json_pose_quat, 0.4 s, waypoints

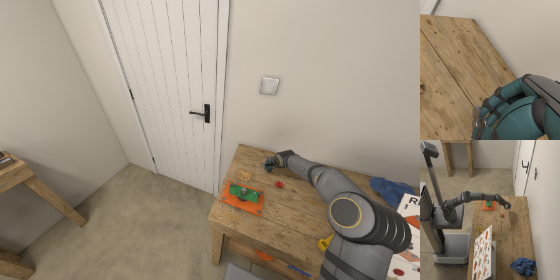R 625 101 51, 0 0 -100, 98 21 0, 10, tips 12 27 105, 21 51 105, 5 49 105. Base. Camera 20 193 644, 74 31 -60, 39 -92 0
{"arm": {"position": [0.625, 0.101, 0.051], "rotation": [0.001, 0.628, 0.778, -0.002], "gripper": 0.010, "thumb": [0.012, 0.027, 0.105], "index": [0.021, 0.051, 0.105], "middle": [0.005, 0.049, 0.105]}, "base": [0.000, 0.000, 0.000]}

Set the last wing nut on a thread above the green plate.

{"arm": {"position": [0.586, 0.073, 0.066], "rotation": [0.002, 0.348, 0.938, -0.002], "gripper": 0.000, "thumb": [0.013, 0.041, 0.100], "index": [0.019, 0.044, 0.103], "middle": [0.005, 0.044, 0.103]}}
